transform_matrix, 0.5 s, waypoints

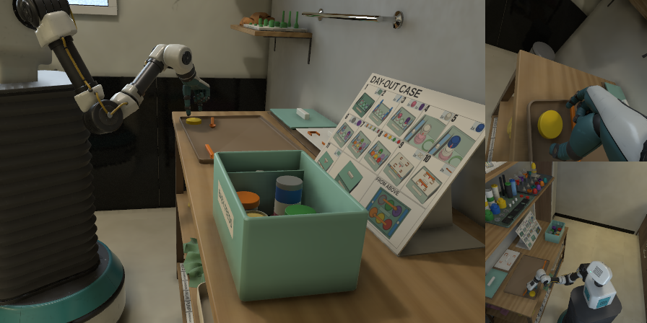R 487 -273 833, 3 -8 -100, 92 39 0, 47, tips 15 4 124, 15 89 125, 7 43 74, -10 41 66, -21 39 60. Base. Camera -441 -1468 1186, 66 67 -34, 72 -69 4
matrix: -0.391 0.920 0.034 0.487 0.916 0.392 -0.082 -0.273 -0.089 -0.001 -0.996 0.833; gripper: 0.047; thumb: 0.015 0.004 0.124; index: 0.015 0.089 0.125; middle: 0.007 0.043 0.074; ring: -0.010 0.041 0.066; little: -0.021 0.039 0.060
base: 0.000 0.000 0.000

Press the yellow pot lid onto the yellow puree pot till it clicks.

matrix: -0.391 0.920 0.034 0.488 0.916 0.392 -0.082 -0.267 -0.089 -0.001 -0.996 0.799; thumb: 0.016 0.004 0.124
